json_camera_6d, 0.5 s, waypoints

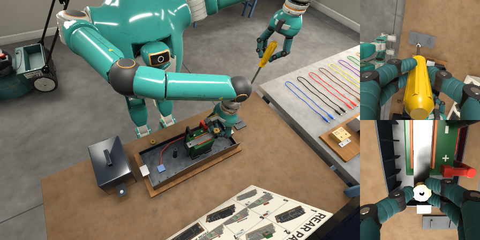R 143 41 692, -8 54 84, -52 -74 43, 13, tips 0 -15 145, 12 15 145, -12 16 146. L 307 -225 627, -6 55 83, 61 68 -41, 13, tips 0 16 145, 12 -12 145, -12 -16 146. Base. Camera 742, 6 -55 -83
{"right": {"position": [0.143, 0.041, 0.692], "rotation": [-0.848, 0.406, -0.339, -0.524, -0.738, 0.426], "gripper": 0.013, "thumb": [0.000, -0.015, 0.145], "index": [0.012, 0.015, 0.145], "middle": [-0.012, 0.016, 0.146]}, "left": {"position": [0.307, -0.225, 0.627], "rotation": [0.789, -0.483, 0.380, 0.612, 0.680, -0.405], "gripper": 0.013, "thumb": [0.000, 0.016, 0.145], "index": [0.012, -0.012, 0.145], "middle": [-0.012, -0.016, 0.146]}, "base": [0.000, 0.000, 0.000]}

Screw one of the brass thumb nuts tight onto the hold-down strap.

{"right": {"position": [0.140, 0.041, 0.693], "rotation": [-0.797, -0.525, 0.300, 0.603, -0.656, 0.454], "gripper": 0.000, "thumb": [0.000, -0.002, 0.139], "index": [0.012, 0.005, 0.142], "middle": [-0.012, 0.003, 0.142]}, "left": {"position": [0.308, -0.225, 0.627], "rotation": [0.789, -0.483, 0.380, 0.612, 0.679, -0.405], "gripper": 0.000, "thumb": [0.000, -0.005, 0.135], "index": [0.012, -0.002, 0.141], "middle": [-0.012, 0.004, 0.137]}, "base": [0.000, 0.000, 0.000]}
